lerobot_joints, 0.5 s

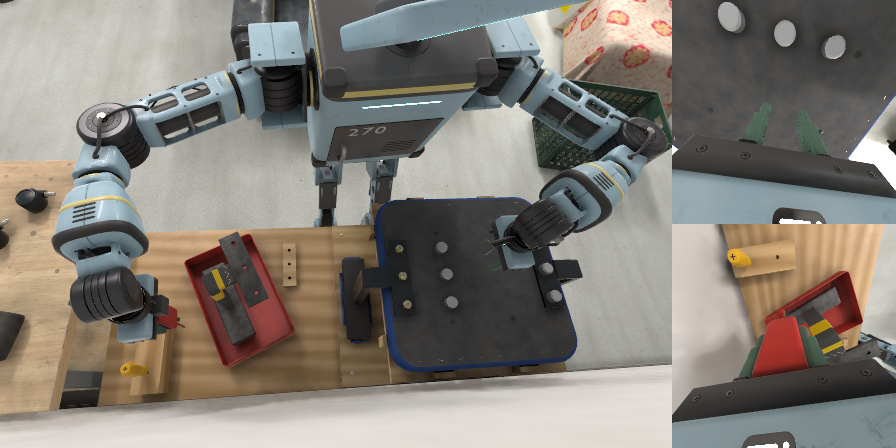R joints 112 74 -93 83 92 -94 -81, 455 -543 1063, 0 1 -100, -100 0 0, 42. L joints 104 47 -87 114 91 -92 -28, 424 201 1038, 1 -1 -100, -100 10 -1, 38. Torso joints 490. Base. Camera 623 -268 1836, -38 13 -91, 16 98 7
{"right_j1.pos": 111.8, "right_j2.pos": 73.9, "right_j3.pos": -93.1, "right_j4.pos": 82.9, "right_j5.pos": 92.1, "right_j6.pos": -94.4, "right_j7.pos": -80.6, "right_grip.pos": 38, "left_j1.pos": 104.1, "left_j2.pos": 46.7, "left_j3.pos": -87.4, "left_j4.pos": 114.0, "left_j5.pos": 90.8, "left_j6.pos": -92.0, "left_j7.pos": -28.3, "left_grip.pos": 35, "t1.pos": 489.9, "forward.pos": 0.0, "left.pos": 0.0, "turn_left.pos": 0.0}

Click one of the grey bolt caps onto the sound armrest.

{"right_j1.pos": 103.3, "right_j2.pos": 74.0, "right_j3.pos": -93.2, "right_j4.pos": 64.4, "right_j5.pos": 91.5, "right_j6.pos": -86.1, "right_j7.pos": -94.7, "right_grip.pos": 29, "left_j1.pos": 102.8, "left_j2.pos": 31.0, "left_j3.pos": -87.3, "left_j4.pos": 97.0, "left_j5.pos": 88.9, "left_j6.pos": -91.4, "left_j7.pos": -29.8, "left_grip.pos": 40, "t1.pos": 489.2, "forward.pos": 0.0, "left.pos": -0.1, "turn_left.pos": 0.0}
